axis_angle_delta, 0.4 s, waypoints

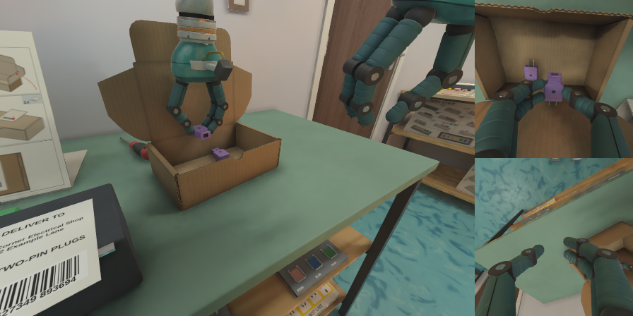R 397 -207 167, 20 8 -98, -1 100 8, 30, tips 0 -24 145, 12 23 146, -12 23 147. L 569 23 100, 11 8 -99, -52 85 1, 24, tips 0 21 145, 12 -21 146, -12 -21 146. Base. Head -7 28. Camera 194 -11 221, 88 -10 -47, -12 -99 0

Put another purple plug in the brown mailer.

right position: 0.0 0.0 0.0; gripper: 3.0; thumb: 0.0 -0.1 0.0; index: 0.0 0.0 0.0; middle: 0.0 0.0 -0.1
left position: 0.1 0.1 -5.1; gripper: 0.9; thumb: 0.0 -2.5 -1.1; index: 0.0 2.1 -0.8; middle: 0.0 2.1 -0.8
base: 0.0 0.0 0.0
